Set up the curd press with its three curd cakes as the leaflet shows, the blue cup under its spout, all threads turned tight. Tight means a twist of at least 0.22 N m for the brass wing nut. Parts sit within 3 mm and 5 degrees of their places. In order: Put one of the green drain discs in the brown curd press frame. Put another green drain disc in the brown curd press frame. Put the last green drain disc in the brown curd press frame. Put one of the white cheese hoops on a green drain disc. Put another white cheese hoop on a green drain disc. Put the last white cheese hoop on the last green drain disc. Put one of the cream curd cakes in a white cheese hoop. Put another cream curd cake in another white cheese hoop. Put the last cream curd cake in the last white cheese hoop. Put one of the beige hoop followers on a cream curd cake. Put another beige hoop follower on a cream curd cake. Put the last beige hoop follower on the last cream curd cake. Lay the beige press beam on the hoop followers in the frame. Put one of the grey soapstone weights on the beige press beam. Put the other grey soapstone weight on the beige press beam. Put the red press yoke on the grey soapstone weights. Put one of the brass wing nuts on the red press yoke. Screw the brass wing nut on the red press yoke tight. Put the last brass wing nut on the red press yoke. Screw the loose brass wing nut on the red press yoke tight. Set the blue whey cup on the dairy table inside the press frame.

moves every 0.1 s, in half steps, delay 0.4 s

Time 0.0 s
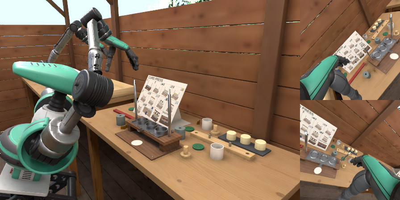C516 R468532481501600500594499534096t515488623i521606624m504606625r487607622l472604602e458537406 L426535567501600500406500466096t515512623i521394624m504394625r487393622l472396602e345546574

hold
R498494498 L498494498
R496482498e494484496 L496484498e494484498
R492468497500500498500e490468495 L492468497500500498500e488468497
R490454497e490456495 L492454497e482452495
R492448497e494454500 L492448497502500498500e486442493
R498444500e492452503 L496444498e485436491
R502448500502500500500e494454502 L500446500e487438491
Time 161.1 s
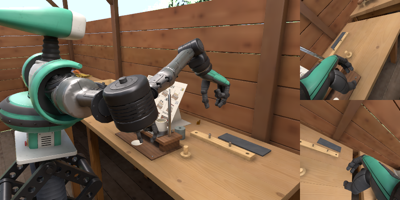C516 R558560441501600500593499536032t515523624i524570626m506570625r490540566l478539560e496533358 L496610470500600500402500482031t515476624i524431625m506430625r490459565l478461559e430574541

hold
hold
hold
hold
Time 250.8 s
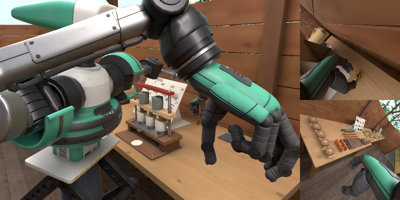C516 R530540316501600499592499460060t515509624i523584625m506584625r490540566l479539559e431521299 L574625575501600500532500405031t515476624i524431626m506430626r490460567l478461560e504543537

hold
L500500500
hold
L500500500m500500499
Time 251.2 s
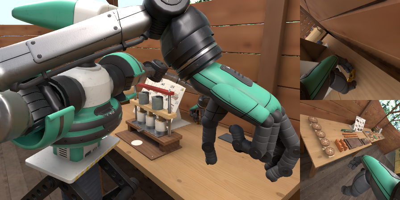C516 R530540316501600499592499460060t515509624i523584625m506584625r490540566l479539559e431521299 L574634575501600500532500405031t515476624i524431626m506430626r490460567l478461560e508545535

Lt500496500i500506499m500506499
Li500506500m500505500
Lt500496500i500506500m500504500
Lt500496500i500505500m500504500
Lt500496500i500506500m500505500
Lt500496500i500506500
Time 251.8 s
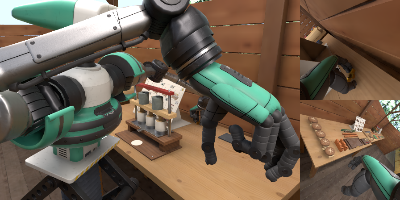C516 R530540316501600499592499460060t515509624i523584625m506584625r490540566l479539559e431521299 L574634575501600500532500405029t515475624i524432626m506432625r490460567l478461560e508545535

Lt500496500i500506500m500505500
Lt500498500i500503499m500505500
Lt500501500i500501499m500505500
Lt500498500i499503499m501500500
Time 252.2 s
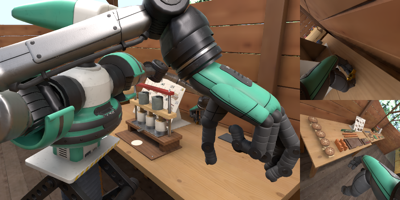C516 R530540316501600499592499460060t515509624i523584625m506584625r490540566l479539559e431521299 L574634575501600500532500405015t515469624i524440626m506439625r490460567l478461560e508545535

Lt501490497i499507498m500502498r500500498l501500499
Lt502482495i498510497m500505497r500500497l501500497
Lt503478492i498512496m499509495r500500497
Lt503480493r500500497l501500497
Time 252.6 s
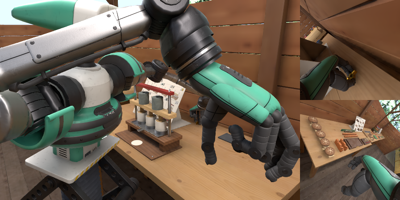C516 R530540316501600499592499460060t515509624i523584625m506584625r490540566l479539559e431521299 L574634575501600500532500405012t515469625i524442626m506443626r490460567l478461560e508545535

L500488496t503480493r500500497
L501466492r500500497l500500498
L500444472500504500500r500500497l500500498
L502432440500510500500
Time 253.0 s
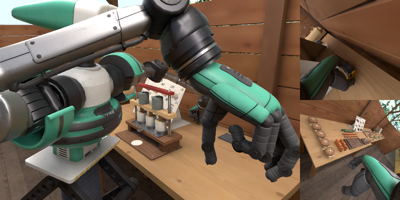C516 R530540316501600499592499460060t515509624i523584625m506584625r490540566l479539559e431521299 L574634575501600500532500405008t514467624i525443626m506443625r490460564l479461557e508545535

L502432410500518500500r500499497l500499498
L503442396500524500500e467488514
L503452390500528502500e475496512
L504458385500532502500t504480493i496512495r500499498l500499498e483498509
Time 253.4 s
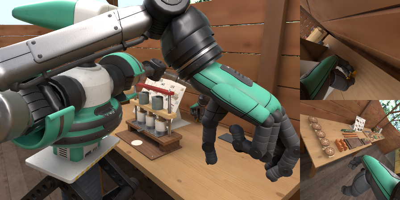C516 R530540316501600499592499460060t515509624i523584625m506584625r490540566l479539559e431521299 L574627571501600500530500405008t514466624i525444626m506443624r490460560l479460554e502542538

L504458385498534502500e492496505
L502458386498536500500e498498500
L502460386498536500500m500508497r499498499
L502460386500538500500
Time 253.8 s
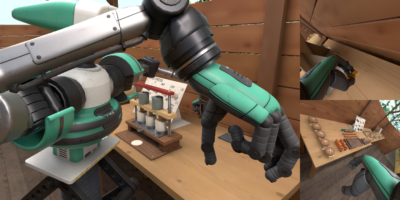C516 R530541316501600499592499460060t515509624i523584625m506584625r490540566l479539559e431521299 L574615550501600501514501401008t514466624i525444626m506443624r490459558l479459553e497540540

L504460385500540502500
L503460388498542502500
L503460390498542500500
L501460392498540500500
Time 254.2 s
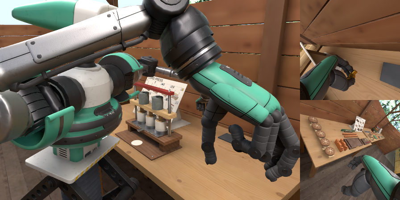C516 R530540316501600499592499460060t515509624i523584625m506584625r490540566l479539559e431521299 L575607527501600500489500401008t514467624i523443626m506444625r490458556l478459551e497540540

L501462394500540500500
L501462396500542500500
L501462398500542500500
L499462398498542502500
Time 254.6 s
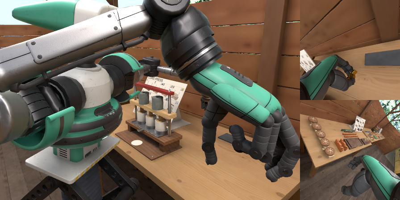C516 R530540316501600499592499460060t515509624i523584625m506584625r490540566l479539559e431521299 L575600507501600500464500407008t514467624i523443626m506444625r490457556l478459551e500540539

L499464400498540502500e544494475
L499464400498542500500
L499462400498542498500
L497464402500542500500
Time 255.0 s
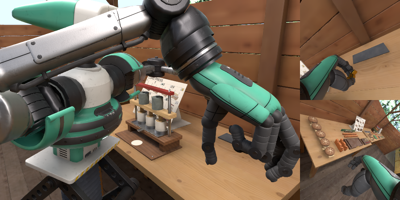C516 R530540316501600499592499460060t515509624i523584625m506584625r490540566l479539559e431521299 L575591483501600500436501423008t514467624i523443626m506444625r490457556l478459551e510541533

L499464402500540500500
L499462402498540500500
L499464400498542500500
L499462400500542500500e543484451
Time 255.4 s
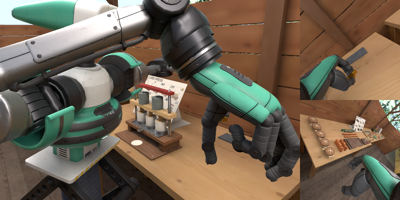C516 R530540316501600499592499460060t515509624i523584625m506584625r490540566l479539559e431521299 L574584463501600500416500445008t514467624i523443626m506444625r490457556l478459551e519540527

L499462400500542500500
L499460398498540500500
L499462398498542500500
L501460396498542500500
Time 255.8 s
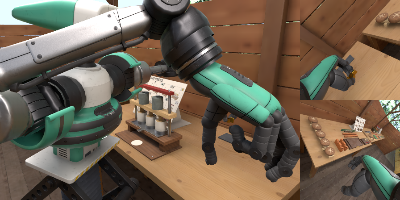C516 R530540316501600499592499460060t515509624i523584625m506584625r490540566l479539559e431521299 L574577442500600500404500472008t514467624i523443626m506444625r490457556l478459551e529538517

L501460394500542500500e532480436
L501460390498540498500
L501458390498540498500
L501456390498540500500
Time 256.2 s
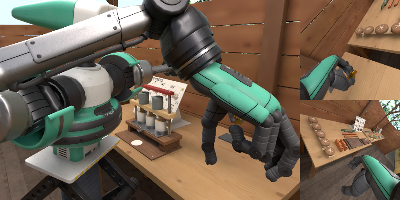C516 R530540316501600499592499460060t515509624i523584625m506584625r490540566l479539559e431521299 L573569422500600500400500501008t514467624i523443626m506444625r490457556l478459551e536535504

L501456390498540500500
L501458388498538498500e512480411
L503458388498536498500e506478409
L503456388498534498500e500478406
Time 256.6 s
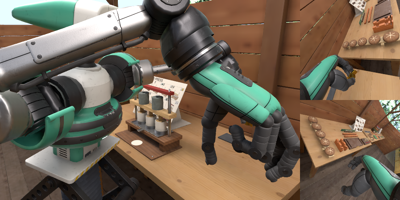C516 R530540316501600499592499460060t515509624i523584625m506584625r490540566l479539559e431521299 L573561399500600500404500529008t514467624i523443626m506444625r490457556l478459551e542531488

L503458388498532500500e492478404
L503458388498530500500
L501460396498526498500
L502466408498522498500
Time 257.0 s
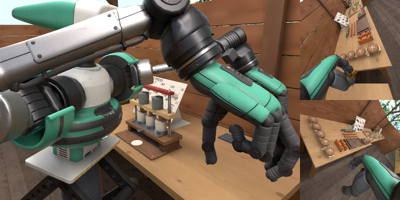C516 R530540316501600499592499460060t515509624i523584625m506584625r490540566l479539559e431521299 L573553379499600500414499551008t514467624i523443626m506444625r490457556l478459551e543528474

L502474436498514498500
L502486470
hold
hold
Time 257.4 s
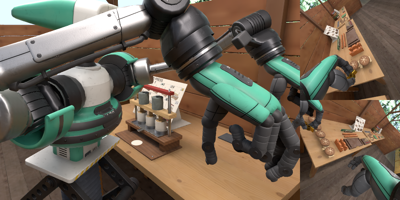C516 R530540316501600499592499460060t515509624i523584625m506584625r490540566l479539559e431520299 L573544354499600500428499570008t514467624i523443626m506444625r490457556l478459551e538523448

hold
hold
hold
B499501501
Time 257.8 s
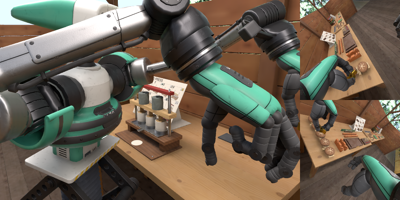C516 R530540316501600499592499460060t515509624i523584625m506584625r490540566l479539559e431520299 L573542348499600500431500573008t514467624i523443626m506444625r490457556l478459551e536522444

B494504505
B487509511
B480515518
B474520524
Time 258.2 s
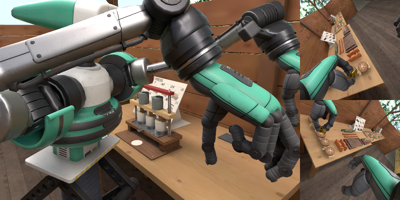C516 R530540316501600499592499460060t515509624i523584625m506584625r490540566l479539559e431520299 L573542348499600500431500572008t514467624i523443626m506444625r490457556l478459551e536522444

B467524529
Lt505480493i498512496m499508496 B461527534
B457530539
B453533542
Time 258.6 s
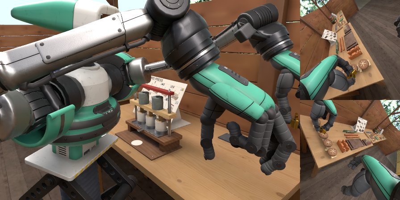C516 R531541325501600500593499464060t515509624i523584625m506584625r490540566l479539559e432520307 L572542359499600500428500570008t514467624i523443626m506444625r490457556l478459551e531522457

B449536545
B446537547
B445538549
B445538549
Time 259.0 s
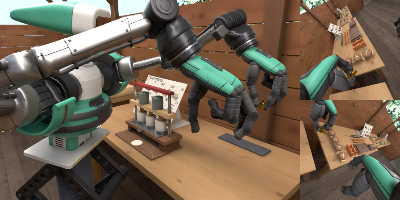C516 R529541352501600500596499473060t515509624i523584625m506584625r490540566l479539559e433520324 L567542389499600500422500562008t516466624i524443626m505444625r490457556l478459551e516522484

B445538549
Lt502481493i497513495 B447536547
B450535544
B454533541
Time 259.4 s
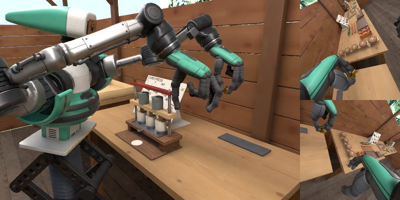C516 R525540383501600500599499484060t515509624i523584625m506584625r490540566l479539559e432520341 L558542424499600499415500553008t516466624i524443626m505444625r490457556l478459551e499522508

B458530538
B463526534
B468522528
B475518522
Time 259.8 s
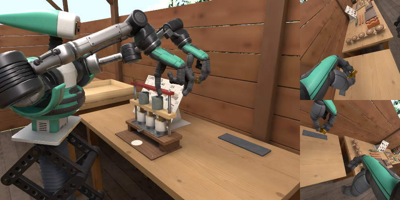C516 R515540416501600500600499498060t515509624i523584625m506584625r490540566l479539559e429520362 L542542462500600499409500541008t515466624i524443626m505444625r490457556l478459551e473522537

B482513516
B489508510
hold
hold
